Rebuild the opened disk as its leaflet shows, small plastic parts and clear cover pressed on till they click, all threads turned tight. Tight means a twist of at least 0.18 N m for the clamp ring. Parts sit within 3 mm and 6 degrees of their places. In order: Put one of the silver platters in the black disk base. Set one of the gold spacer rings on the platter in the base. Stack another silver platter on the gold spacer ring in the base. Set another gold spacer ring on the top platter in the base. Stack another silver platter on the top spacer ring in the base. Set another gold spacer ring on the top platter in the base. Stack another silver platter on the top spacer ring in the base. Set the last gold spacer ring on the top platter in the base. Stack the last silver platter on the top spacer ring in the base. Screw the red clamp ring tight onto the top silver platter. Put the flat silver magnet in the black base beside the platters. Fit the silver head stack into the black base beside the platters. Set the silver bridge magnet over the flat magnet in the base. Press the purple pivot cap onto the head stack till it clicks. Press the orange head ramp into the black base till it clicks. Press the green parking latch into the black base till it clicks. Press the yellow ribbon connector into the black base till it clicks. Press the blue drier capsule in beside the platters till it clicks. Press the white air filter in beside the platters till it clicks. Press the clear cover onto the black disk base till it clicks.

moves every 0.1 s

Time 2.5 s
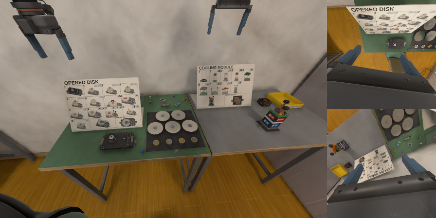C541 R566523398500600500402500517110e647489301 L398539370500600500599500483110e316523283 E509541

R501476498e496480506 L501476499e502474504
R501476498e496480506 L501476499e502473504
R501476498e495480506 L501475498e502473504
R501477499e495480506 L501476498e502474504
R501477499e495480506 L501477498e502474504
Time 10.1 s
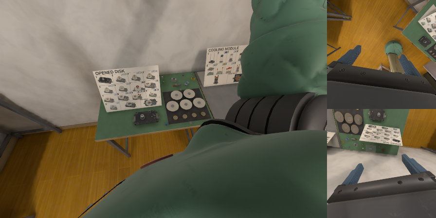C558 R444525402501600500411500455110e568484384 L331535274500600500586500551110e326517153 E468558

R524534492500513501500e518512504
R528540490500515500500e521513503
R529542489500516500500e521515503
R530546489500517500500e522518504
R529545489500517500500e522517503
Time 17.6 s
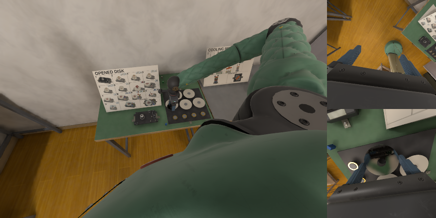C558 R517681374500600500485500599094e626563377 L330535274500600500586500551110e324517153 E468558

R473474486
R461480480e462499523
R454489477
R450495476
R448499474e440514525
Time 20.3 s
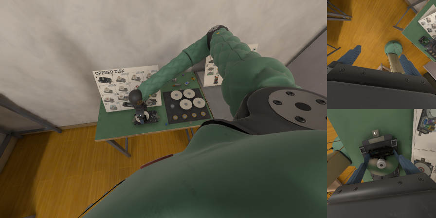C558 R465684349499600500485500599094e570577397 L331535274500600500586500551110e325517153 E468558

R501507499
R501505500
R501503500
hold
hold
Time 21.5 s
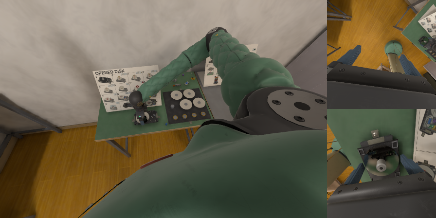C558 R465686349499600500485500599103e569579397 L331535274500600500586500551110e325517153 E468558

R501492499
R501486500
R506480500
R515477500
R529479500e524485498
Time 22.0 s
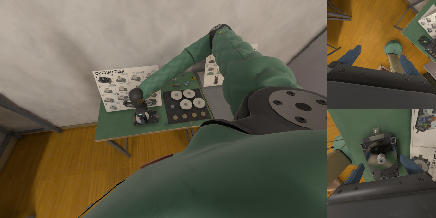C558 R467679349499600500485500599103e574575397 L331535274500600500586500551110e326517153 E468558

R543484500e538484495
R553490500e548488490
R557496501e552491486
R559499501500500499500
R559500501500501499500
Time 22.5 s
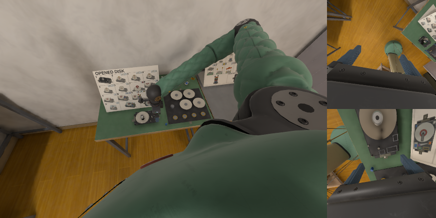C558 R492675349499600500485500599103e600569391 L331535274500600500586500551110e325517153 E468558

R556500501
R553501500e550491475
R548504500e545491476
R539508500e536496479
R529512500e520500486
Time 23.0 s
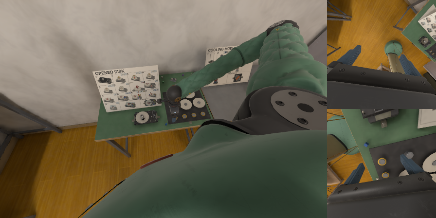C558 R518677349500600500486500599103e627565377 L330535274500600500586500551110e324518153 E468558

R518514501
R510513501
R504510500
R502505499
R501501499
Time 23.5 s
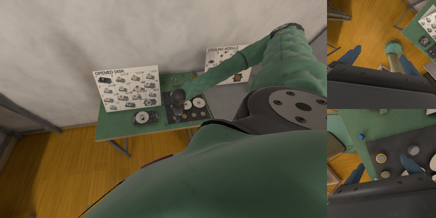C558 R523683349500600500486500599103e630566375 L330535274500600500586500551110e324517153 E468558

hold
hold
hold
hold
R501502500500500500460
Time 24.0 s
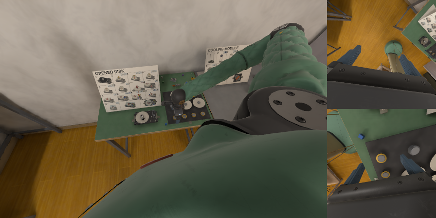C558 R523683350500600500486500599103e630566375 L330535274500600500586500551110e324517154 E468558

R501506499500500500460
R501508499500500500460
R501509499500500500462
R501509500
R501508500
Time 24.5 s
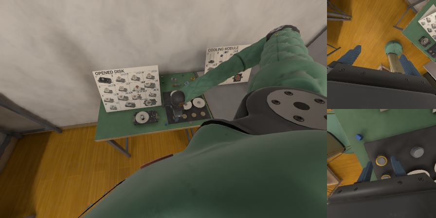C558 R523688350500600500486500599046e628568376 L330535274500600500586500551110e324517153 E468558

R501506500
R501504499
hold
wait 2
R501499500500500500460
R501499500500500500460
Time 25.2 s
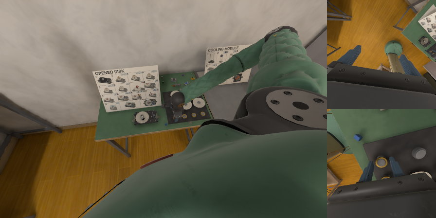C558 R523689349500600500486500599046e627569376 L330535274500600500586500551110e324517153 E468558

R501499499500500501460
R501500499500500501467
hold
hold
R501499500
R501497500
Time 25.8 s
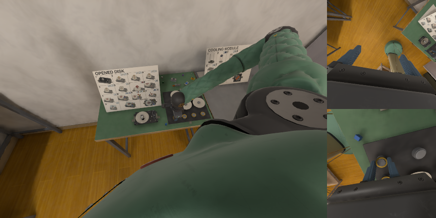C558 R523689349500600500486500599032e628569376 L330535274500600500586500551110e324517154 E468558

R501493500e496495503
R501487499
R496480499
R490474499
R478473499
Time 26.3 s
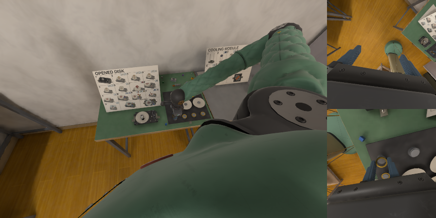C558 R521682349499600500486500599032e628566376 L330535274500600500586500551110e324517153 E468558

R465476499
R454484499e448503529
R447492499e439506531
R444497499e435508529
R445499498e436510524
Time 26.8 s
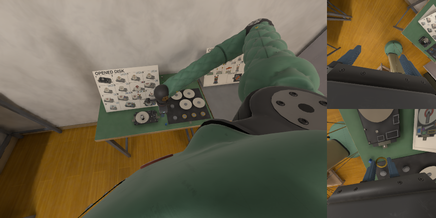C558 R497675349500600500486500599032e604568389 L330535274500600500586500551110e325517153 E468558

R448499497e438510519
R450499498e443508516
R456499498
R461501499
R470503499
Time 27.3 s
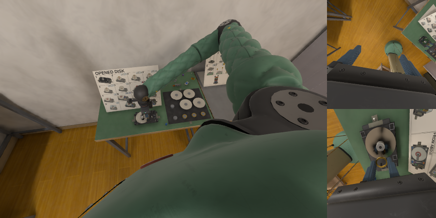C558 R472675349500600500486500599032e578572397 L331535274500600500586500551110e325517153 E468558

R479505500
R488505500
R494505500
R498503499
R501501499
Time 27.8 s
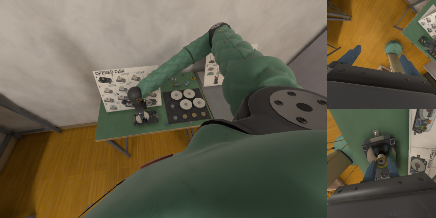C558 R465678349500600500486500599032e571575398 L331535274500600500586500551110e325517153 E468558

hold
hold
hold
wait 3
R501501500
R501504500
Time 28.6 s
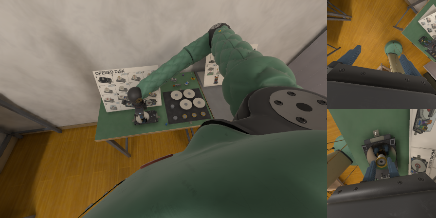C558 R465679349500600500486500599032e571575398 L331535274500600500586500551110e325517153 E468558

R501507500
R501508500
R501508500
R501508500e492503500
R501508500
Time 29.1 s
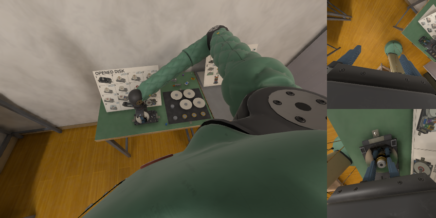C558 R465684349500600500486500599032e570577397 L331535274500600500586500551110e325517153 E468558

R501506500
R501504500
R501503500
hold
hold
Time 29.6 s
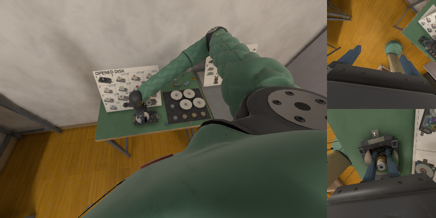C558 R465686349500600500486500599032e569578397 L331535274500600500586500551110e325517153 E468558

hold
R501500500500500500540
R501499500500500500540
R501499500500500500540
R501499499500500500540
R502499499500500500540
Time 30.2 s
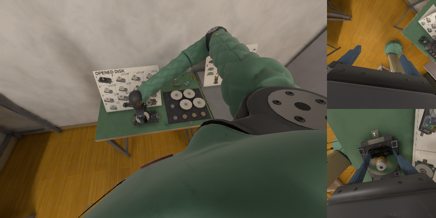C558 R464686349500600500486500599097e569578397 L331535274500600500586500551110e325517153 E468558

R502499499500500500524
hold
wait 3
R501498500
R501497500
R501493500
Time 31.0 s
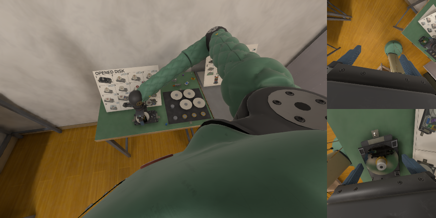C558 R465685349500600500486500599110e569578397 L331535274500600500586500551110e325517153 E468558

R502487500
R505480502
R512473505
R522470510e525479500
R534471516e539476497
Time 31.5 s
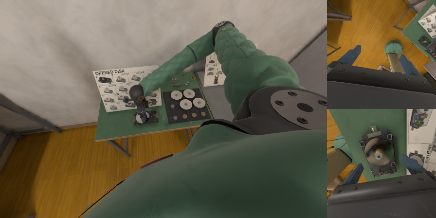C558 R469675351500600500486500599110e577571397 L331535274500600500586500551110e326517153 E468558

R542477521e548477493
R547483524e553481488
R549490526e555486484
R551495528e555487481
R550500529e551491479
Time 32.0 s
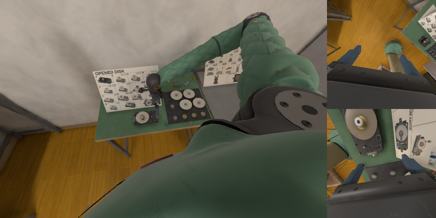C558 R492668364500600500486500599110e605562389 L330535274500600500586500551110e325518153 E468558

R548503532e547493478
R544505535e540494479
R542507539e534493481
R539509541e526495484
R535511541e519499487
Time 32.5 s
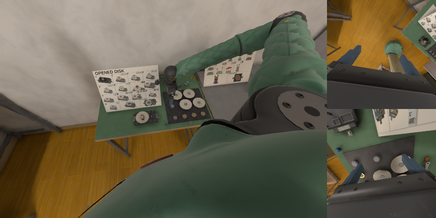C558 R514670382500600499486500599110e627558378 L330535274500600500586500551110e324517153 E468558

R532514541e513499491
R527519537e506501496
R522523529501500500500
R516526520
R510525512
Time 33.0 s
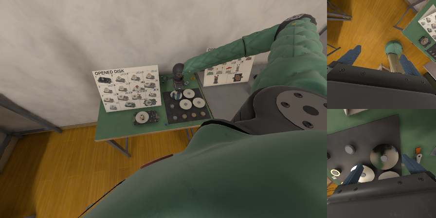C558 R528682400500600500486500599110e632559374 L330535274500600500586500551110e324517153 E468558

R504520505
R502515501
R500509499
R500504499
hold
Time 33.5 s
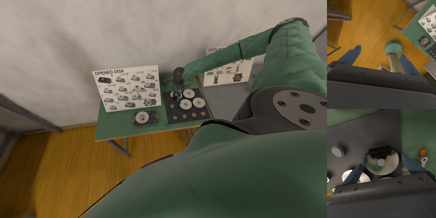C558 R529689401500600500486500599110e630562375 L330535274500600500586500551110e324517153 E468558

hold
R501499499
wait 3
R501499500500500500460
R501499500500500500460
R500499499500500500460
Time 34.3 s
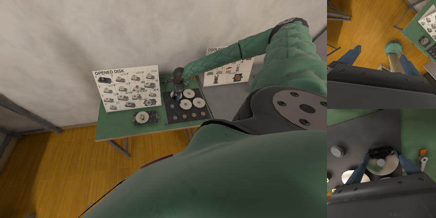C558 R529689401500600500486500599094e630562375 L330535274500600500586500551110e324517153 E468558

R500498499500500500490
R501498499500500500490
R501496500500500500490
R501492499
R500486499
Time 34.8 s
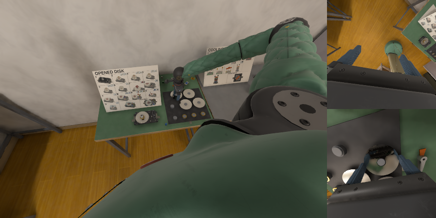C558 R529688401500600500486500599094e630562375 L330535274500600500586500551110e324517153 E468558

R498478495e501493500
R494471489e501491500
R487468480e499490502
R479469469
R472476462
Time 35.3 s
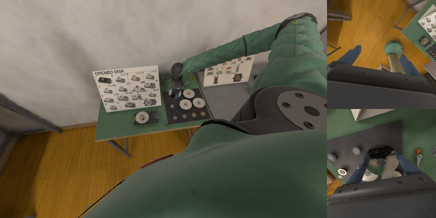C558 R523675393500600500486500599094e631558374 L330535274500600500586500551110e324518153 E468558

R468484458
R465492457e469506520
R462498457e460508524
R459501459e453510526
R457503462e450514525
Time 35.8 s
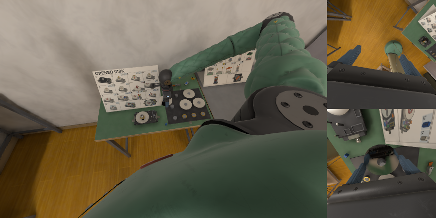C558 R504671372501600500486500599094e616561384 L330535274500600500586500551110e325517153 E468558

R455504466e445513525
R454505468e441514523
R453504471e442515520
R455504474e443515516
R460505478e448514512
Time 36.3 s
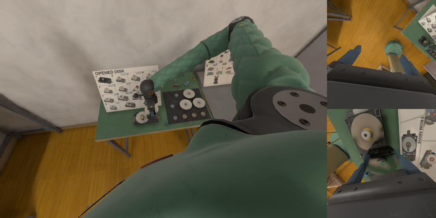C558 R479674356501600500486500599094e588568395 L330535274500600500586500551110e325518153 E468558

R465504481e453514508
R473505484e463513505
R481507488e471511503
R488507493e480508502
R494504496e488505501
